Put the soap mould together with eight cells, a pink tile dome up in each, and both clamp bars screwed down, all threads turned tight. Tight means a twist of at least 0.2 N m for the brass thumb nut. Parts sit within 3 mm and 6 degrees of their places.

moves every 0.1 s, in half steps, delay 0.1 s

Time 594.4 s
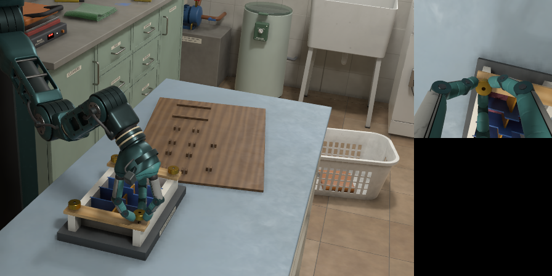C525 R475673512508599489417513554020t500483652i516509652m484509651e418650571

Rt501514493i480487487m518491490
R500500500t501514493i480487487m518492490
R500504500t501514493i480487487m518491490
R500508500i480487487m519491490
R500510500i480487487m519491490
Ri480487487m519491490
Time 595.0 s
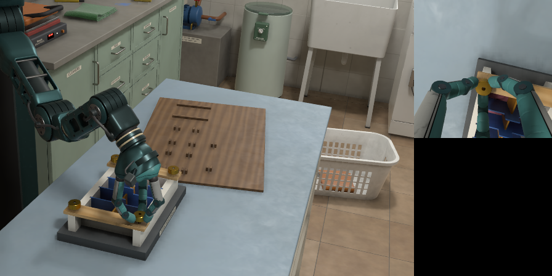C525 R476675512508599489417513554020t500483652i516509652m484509651e418651571

Rt501514493i480487487m519491490
Rt501514493i480487487m519491490
Rt501514493i480487487m519491490
Rt501514493i480487487m519491490
R501502498t500509496i486491492m513494494
Rt500502499i497498499m503499499
Rt500499500i501500500m499500500
Rt500499500i501501500m499501500
Rt500498500i501501500m499501500
Rt500497500i502501500m498501500
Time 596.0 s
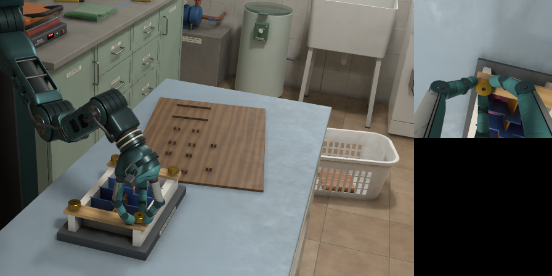C525 R476675512509599489417513554025t500481652i518510652m481511652e418651572

Rt500492500i506503500m494503500
Rt500491500i508504500m491505500
Rm493504500
Rt500496500m497502500
R497498501503500502500
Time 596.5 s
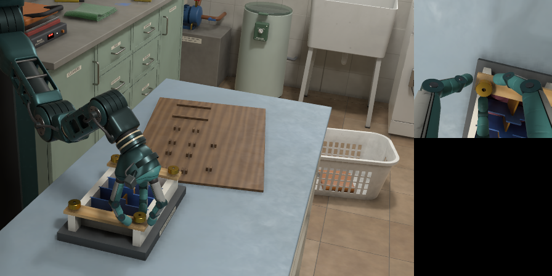C525 R476675512508599489417513554043t500471652i526515652m473515652e418651572

R491496503514500512500
R486494507521500516500
R488494507516500513500
R489498502
R476500494
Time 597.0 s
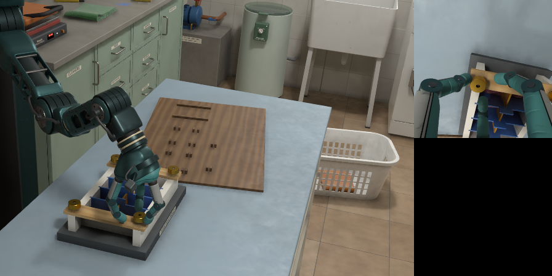C525 R473675513500600500416500554044t500470652i526515652m474515652e419644569

R461500494
R452500507t500502500
R455502525
R470502542t500507499
R494500549t500506499
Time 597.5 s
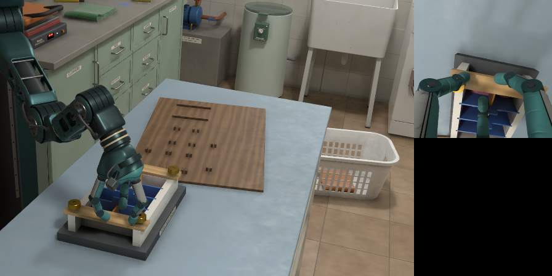C525 R463675514500600500416500555045t500468653i526515652m474515652e415650569

R521500538t500502499
R540500516t500499500
R546500492
R542500475t500497501
R527500458t500493502
